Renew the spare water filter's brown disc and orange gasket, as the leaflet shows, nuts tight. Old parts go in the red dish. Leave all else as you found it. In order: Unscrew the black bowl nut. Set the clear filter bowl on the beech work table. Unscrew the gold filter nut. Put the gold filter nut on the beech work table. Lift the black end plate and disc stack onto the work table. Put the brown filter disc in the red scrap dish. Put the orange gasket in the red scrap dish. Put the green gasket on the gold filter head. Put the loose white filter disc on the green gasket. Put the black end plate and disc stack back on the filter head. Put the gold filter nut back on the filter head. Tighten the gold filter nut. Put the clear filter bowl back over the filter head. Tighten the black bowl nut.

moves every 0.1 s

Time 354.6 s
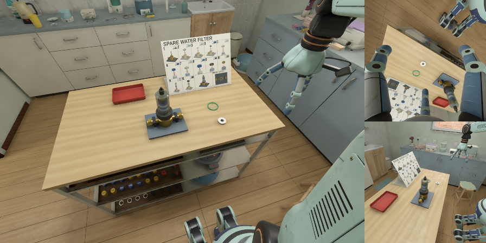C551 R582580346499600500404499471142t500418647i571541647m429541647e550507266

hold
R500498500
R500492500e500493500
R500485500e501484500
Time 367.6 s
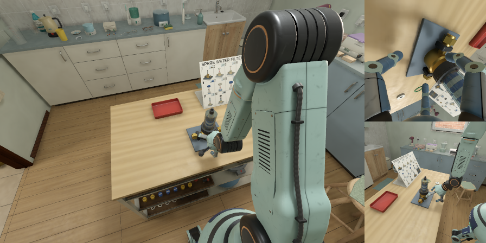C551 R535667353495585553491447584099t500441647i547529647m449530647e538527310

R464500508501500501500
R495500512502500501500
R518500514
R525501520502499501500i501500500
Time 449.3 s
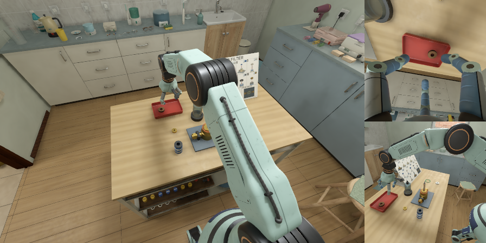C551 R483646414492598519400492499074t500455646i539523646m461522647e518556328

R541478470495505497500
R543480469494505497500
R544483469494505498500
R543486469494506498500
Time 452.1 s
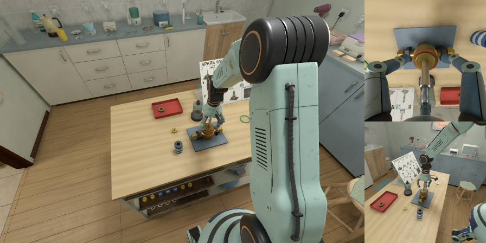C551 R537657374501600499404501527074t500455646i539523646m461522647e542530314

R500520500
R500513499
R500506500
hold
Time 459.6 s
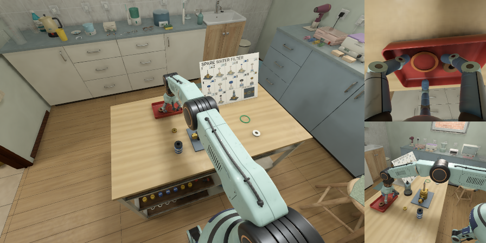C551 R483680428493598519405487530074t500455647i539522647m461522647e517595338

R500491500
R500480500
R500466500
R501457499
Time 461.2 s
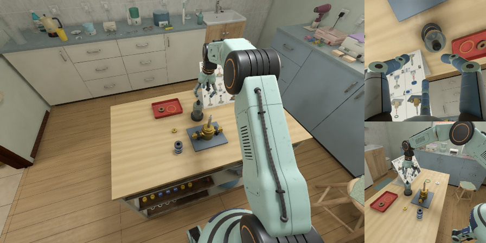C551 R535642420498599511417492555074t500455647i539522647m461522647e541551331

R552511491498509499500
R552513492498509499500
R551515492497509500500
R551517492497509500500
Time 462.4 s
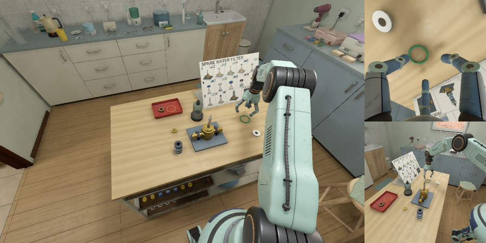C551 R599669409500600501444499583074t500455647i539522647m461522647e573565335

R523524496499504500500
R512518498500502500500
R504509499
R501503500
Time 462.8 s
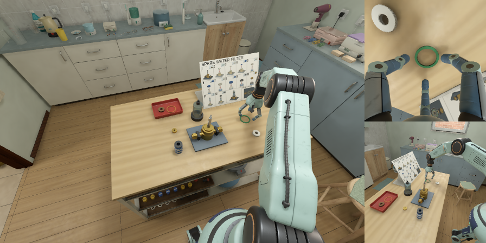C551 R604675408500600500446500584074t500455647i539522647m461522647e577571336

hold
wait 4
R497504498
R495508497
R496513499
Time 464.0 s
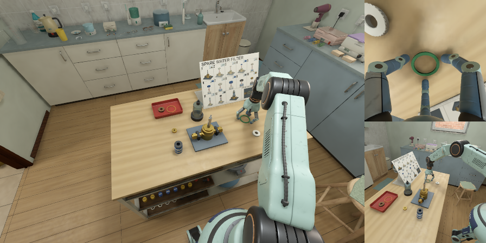C551 R602683407500600500446500584074t500455647i539522647m461522647e577575337

hold
hold
hold
Rt500512500i490494500m510494500
hold
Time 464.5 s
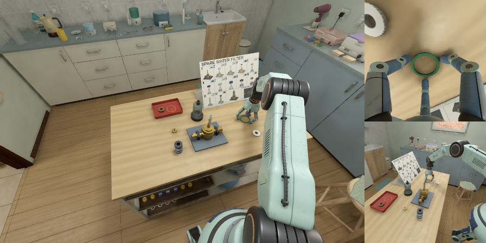C551 R602683407500600500446500584064t500461647i535520647m465520647e577575337

Rt500512500i489494500m510494500
Rm505497500
Rt500499500i500501500m505497500
Rt500502499i498499499m503498499
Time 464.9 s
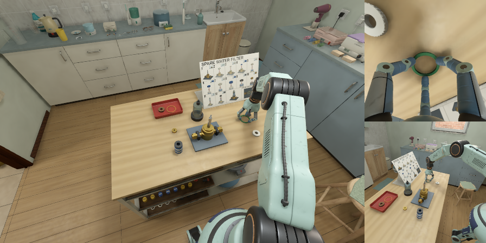C551 R602683407500600501446500584050t500468647i529517647m471517647e577575337

Rt500505498i493496498m508496497
Rt500510497i488493496m512493495
Rt500510497i486492495m513493495
hold
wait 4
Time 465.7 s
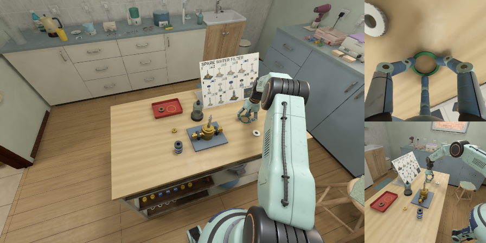C551 R602683407500600500446500584049t500469646i529517646m471516647e577575337

R499492500
R498481499
R492469496500499500500
R485461492499498500500
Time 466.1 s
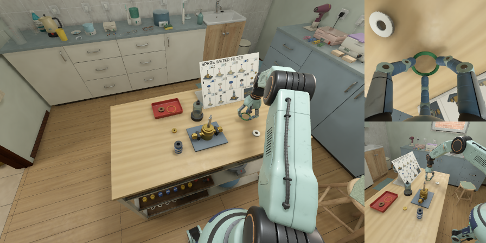C551 R600673406500600500445500584049t500469646i529517646m472516647e575569335

R477458489499497500500
R471458486500496500500
R466460483500495500500
R464462482499494500500
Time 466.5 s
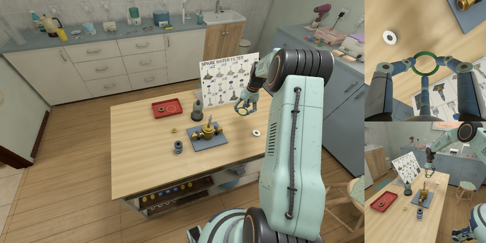C551 R587656400500600501440499580049t500469646i529517646m472516647e567550329

R462466481499494500500
R460468480499493501500
R459470479499493501500
R457471479499492500500
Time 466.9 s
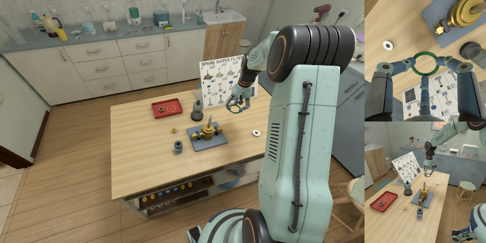C551 R569642391500600501432500574049t500469646i529517646m472516647e558535319

R456474479499491500500
R456477478499491501500
R456480478499491501500
R455483478499491500500
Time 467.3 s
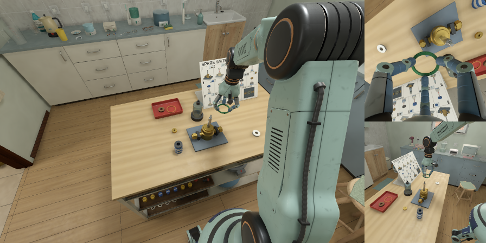C551 R550632382500600501423500564049t500469646i529517646m472516647e549525308

R458490479499491500500
R464497482499492501500
R477505489499494501500
R489510495
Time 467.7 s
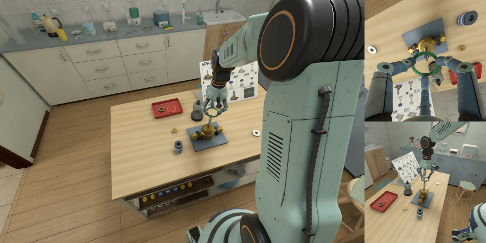C551 R537632375500600500417500555049t500469646i529517646m472516647e543521303

R496508498
R498503499500499500500
hold
hold
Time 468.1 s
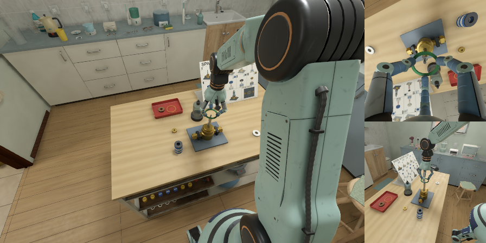C551 R536633375500600500416500555049t500469646i529517646m472516647e543521303

hold
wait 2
R501509500
R501520500
R501531501
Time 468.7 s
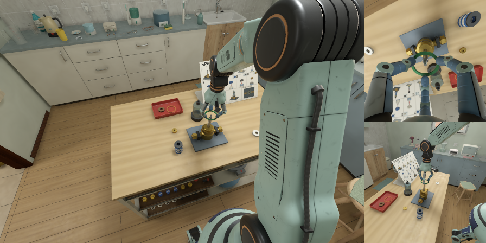C551 R537638375500600500416500555049t500469646i529517646m472516647e543523305

R500536501
R500538500
R500536499
R500529500
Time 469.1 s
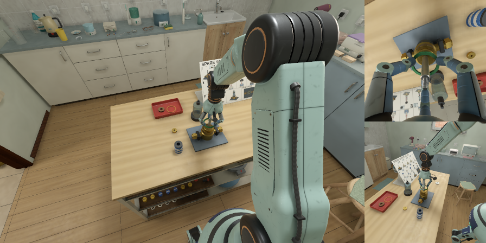C551 R537653375500600499416501555049t500469646i529517646m472516647e542529313

R500522500
R500515500
R500512499
R500507500
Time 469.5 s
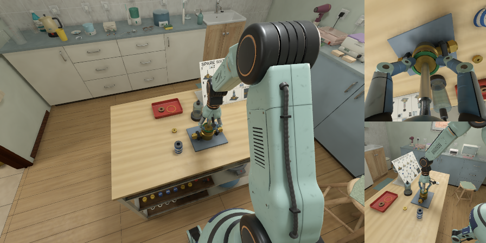C551 R537661375500600500416500555049t500469646i529517646m472516647e541533317

hold
hold
hold
Rt500493500i505503500m495503500
hold
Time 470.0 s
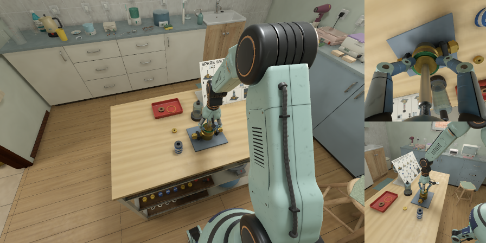C551 R537662375500600500416500555049t500469646i529516646m471516647e541534318

Rt500492501m494503501
Rt500491501i506503501m494504501
Rt500492500i505503500m495503500
Rt500495500i505503500m496503500
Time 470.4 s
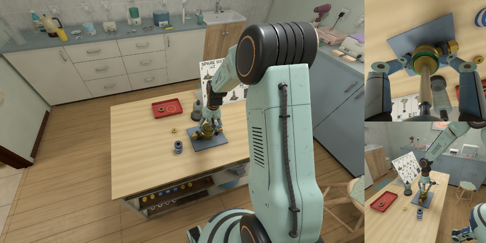C551 R537662375500600500416500555067t500457647i536520647m465520647e541533318

Rm496503500
Rm498502500
hold
hold
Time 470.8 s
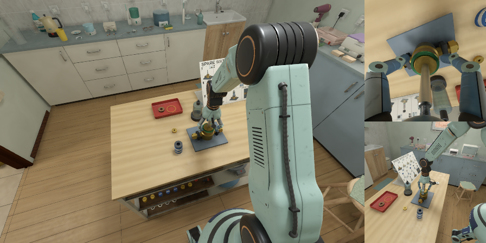C551 R537662375500600500416500555073t500455647i539522646m462522647e541533317

R500490500
R500479500
R500466500
R500456500
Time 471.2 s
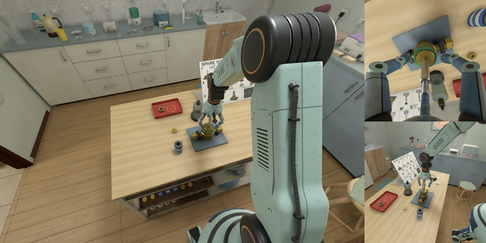C551 R537651375500600500416500555073t500455647i539522646m461522647e542529313

R502452500
R505454500499501500500
R515462501499504500500
R527473502500507500500
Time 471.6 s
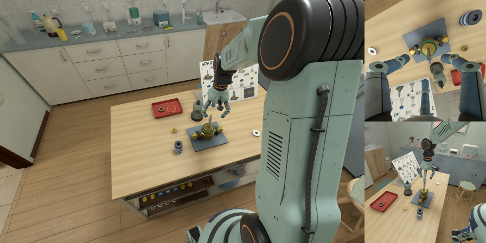C551 R541633375500600500418500558073t500455647i539522646m461522647e544521304

R540486503500509500500
R550497503499511500500
R553507503499512500500
R554513504500512500500
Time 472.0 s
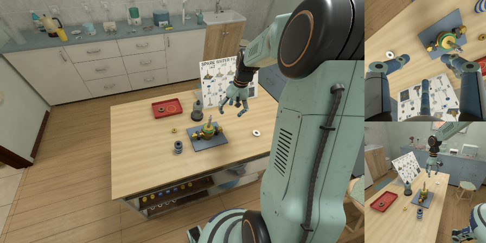C551 R563632376499600499429500571073t500455647i539522646m461522647e552521304

R553518503500512499500
R551521503500511499500
R550525503500511499500
R549528503501510499500
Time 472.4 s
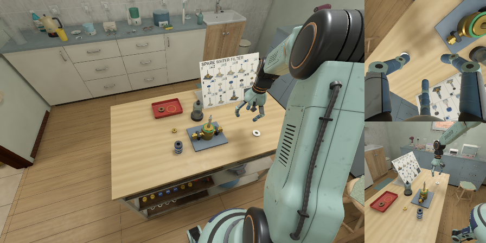C551 R585642377499600499442500582073t500455647i539522646m461522647e562527310

R547531503501509499500
R544533502500509499500
R542537502500508499500
R538539502500507499500
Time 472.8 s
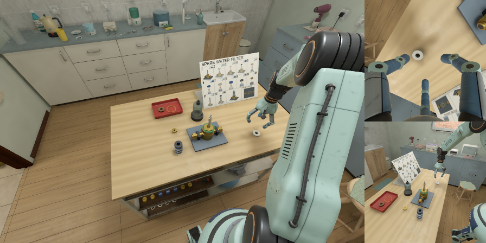C551 R604657378500600499453501588073t500455647i539522646m461522647e573537318

R530541502501506500500
R522540501501504500500
R512532501501502499500
R505523500
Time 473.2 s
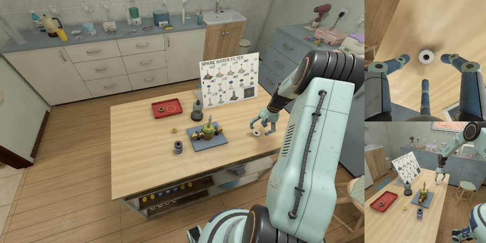C551 R612673379500600500458500591073t500455647i539522646m461522647e581549323

R501511500
R500503500
hold
R500500500
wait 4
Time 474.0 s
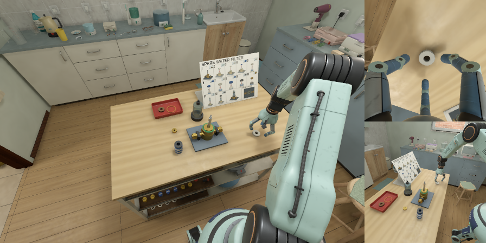C551 R612674379500600500457500591073t500455647i539522646m461522647e582551324

R497505499t500505500i496498500m505497500
R495511499
R496517499t500505500i496498500
R499519500t500505499i496498500m504497499
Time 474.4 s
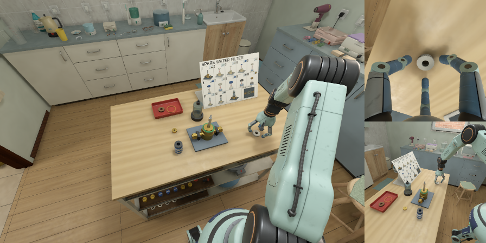C551 R611680378500600500458500591064t500460647i535520647m466520647e582553326

R500516500t500504500i496498500
R500511500t500502500i497499500m503498499
R500506500t500505499i493496498m508496498
Rt500502500i498499500m502499500
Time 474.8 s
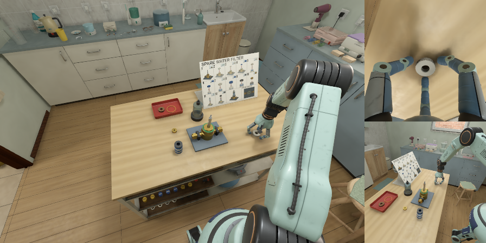C551 R611684378500600500458500591052t500465646i530518646m471516646e583556327

Rt500500501m499501500
Rt500498500m497502501
Rt500505500i496498501m504498501
Rt500512500i490494501m509495501
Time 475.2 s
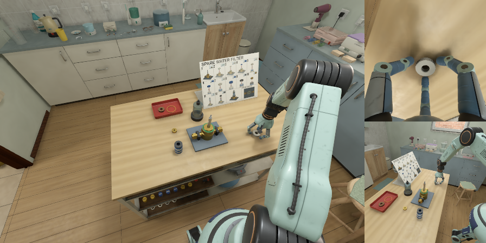C551 R611684378500600500458500591051t500467647i529517647m471517647e583556327

Ri490494500m510494500
R500501500t500503499i496497499m504498499
Rt500507497i489493495m511493495
Rt500513494i482489491m518490491
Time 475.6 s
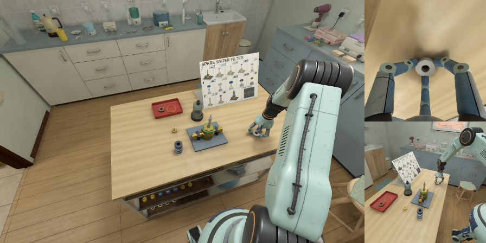C551 R611684378500600500458500591037t500474646i524513646m477513646e583556327

Rt500515494i480489491m519489491
Rt500515494
hold
hold
R499491500
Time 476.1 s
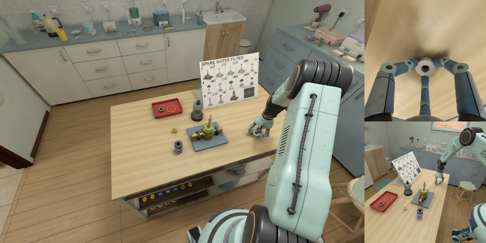C551 R611684378500600500457500591036t500475646i523513646m477512646e583556327

R497480500499499500500
R491469499499498500500
R483461499500497500500
R474458499500495500500
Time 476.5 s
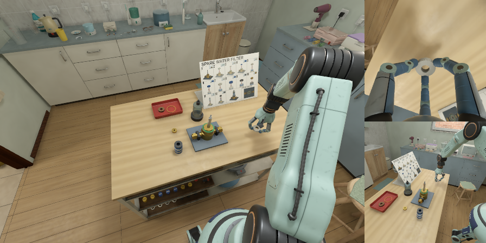C551 R605669378500600500454500589036t500475646i523514646m477512646e578547323

R468458499500494500500
R462461498500493500500
R459464498499492501500
R458467498499491501500
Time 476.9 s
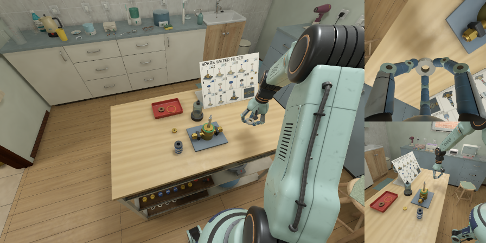C551 R589652377500600500444500583036t500475646i523514646m477512646e567534316

R456469498499491500500
R454471498500491500500i482488492m518491492
R453472498500490501500
R452474497499489501500
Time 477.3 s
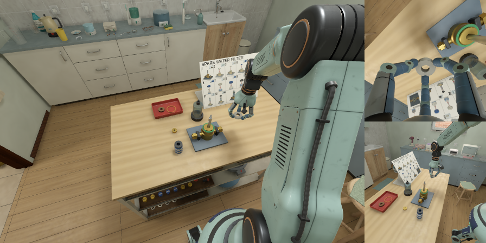C551 R569640376500600500433500574036t500475646i524513646m478513646e557525309

R450476497499489501500
R449480498500489501500
R450484497500489501500
R454491497500489501500
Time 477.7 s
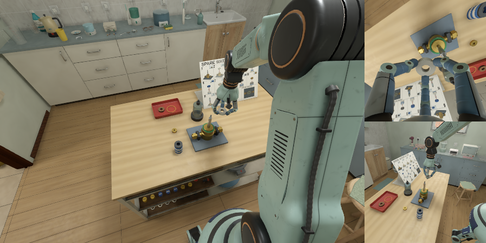C551 R547632375500600500421500561036t500475646i524513646m478513646e548521303

R460498498499490500500
R474506499499494500500
R486510500500497501500
R495508500
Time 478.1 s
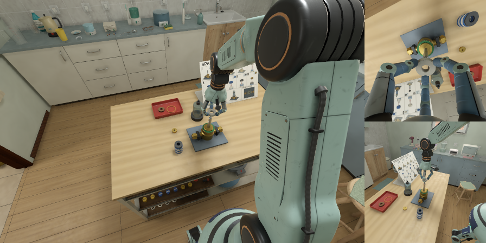C551 R537634375500600499416500555036t500475646i524513646m478513646e543521303

Ri481489491m517489492
hold
hold
hold
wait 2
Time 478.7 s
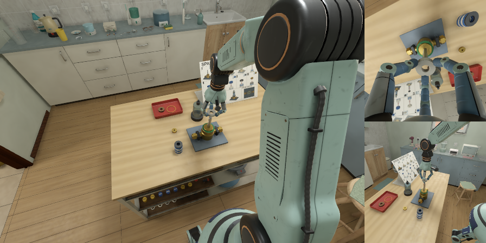C551 R537634375500600500416500555036t500475646i524513646m478512646e543522304

R501506499
R501512498
R500515499
R500515500
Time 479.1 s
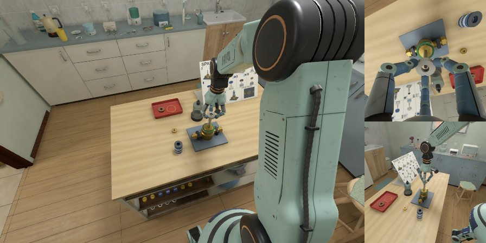C551 R537639374500600500416500555036t500475646i524513646m478512646e543523306

R500515500
R500516500
R500522500
R500527500
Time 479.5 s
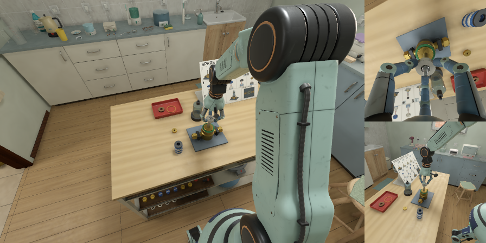C551 R537646374500600500416500555036t500475646i524513646m478512646e542526310

R500530500
R500528500
R500522500
R500514500
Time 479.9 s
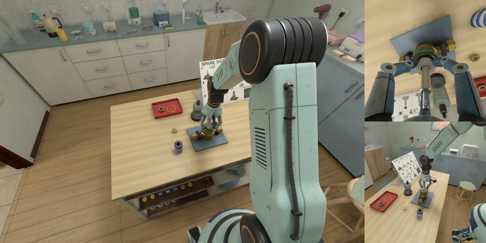C551 R537658374500600499416500555036t500475646i524513646m478512646e542532316

R500507500
hold
hold
Rt500495499i501500499m498501499
Rt500493499i505503499m496503499
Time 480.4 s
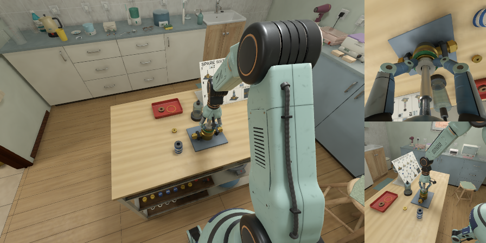C551 R537660374500600500416500555037t500474646i524513646m477512646e542532317

hold
Rt500491500i505504500m496503499
Rt500493501i506504501m493504501
hold
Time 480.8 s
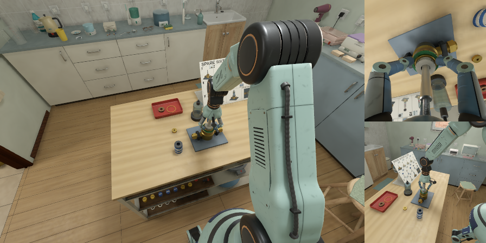C551 R537660374500600500416500555052t500464645i530517646m472516645e542532317

Rt500499501i503502501m495503502
hold
hold
R500491500i499500500
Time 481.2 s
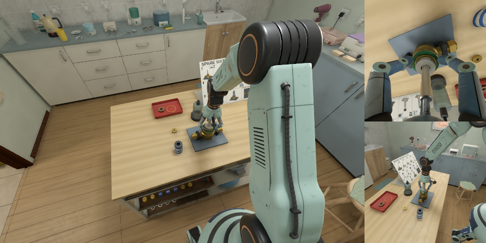C551 R537660374500600500416500555059t500463646i533519647m467519647e542532316

R500480500
R500467500
R500460499
R500463499
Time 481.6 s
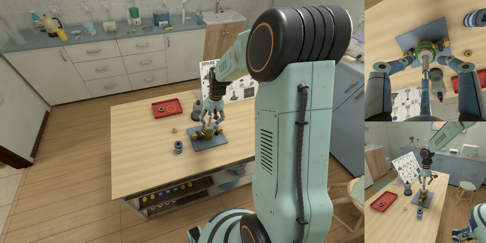C551 R537645374500600500416500555059t500463646i532519647m467519647e542526310

R498472499
R490484495499497500500
R480494489499494500500
R468503482500492500500
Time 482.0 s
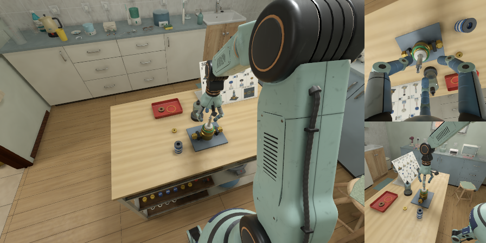C551 R531639371500600500413500550059t500463646i532519647m467519647e541522304

R460510477500490500500
R455516475500488500500
R455519475500488500500
R456524475500488500500
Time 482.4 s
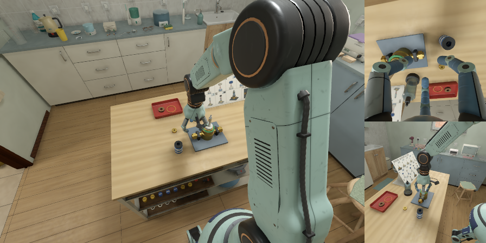C551 R512646360501600500406501534059t500463646i532519647m467519647e533522302

R458528476500488501500
R464531480500490501500
R472531484500492501500
R482527490500495501500
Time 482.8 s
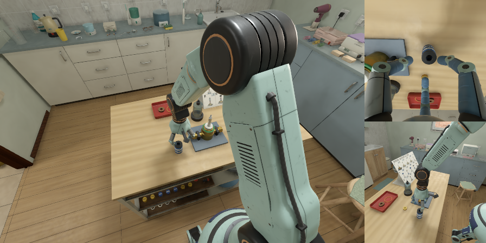C551 R498659352501600500402501521059t500463646i532519647m467519647e523527305

R492520495
R498511498500499500500
hold
hold
hold
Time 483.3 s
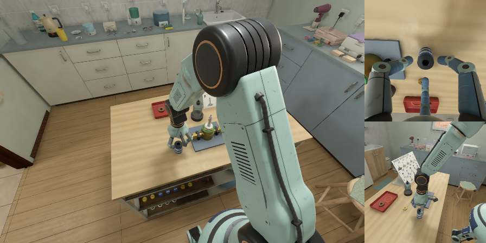C551 R497663351501600500402501520059t500463646i532519647m467519647e521530307

hold
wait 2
R499507501500500501500t500502500i497498499m503498499
R499516501t500507498i490494497m510494497
R499526501t500503500i496497499m505497499
